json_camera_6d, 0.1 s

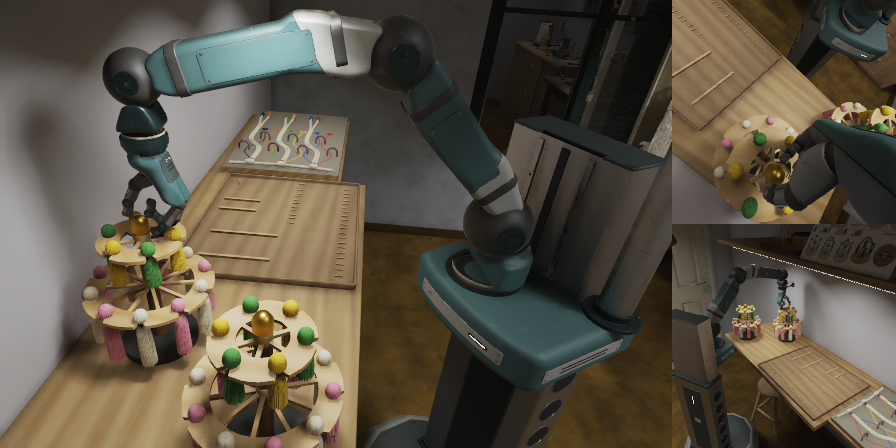R -316 -7 731, -65 62 44, 76 60 26, 21, tips 15 21 124, 15 72 125, 6 43 74. Base. Camera 658, 6 -86 -51
{"arm": {"position": [-0.316, -0.007, 0.731], "rotation": [0.102, -0.507, 0.856, 0.757, 0.598, 0.264], "gripper": 0.021, "thumb": [0.015, 0.021, 0.124], "index": [0.015, 0.072, 0.125], "middle": [0.006, 0.043, 0.074]}, "base": [0.000, 0.000, 0.000]}

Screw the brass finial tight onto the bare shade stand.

{"arm": {"position": [-0.316, -0.007, 0.731], "rotation": [0.093, -0.508, 0.856, 0.758, 0.594, 0.270], "gripper": 0.021, "thumb": [0.015, 0.021, 0.124], "index": [0.015, 0.072, 0.125], "middle": [0.006, 0.043, 0.074]}, "base": [0.000, 0.000, 0.000]}
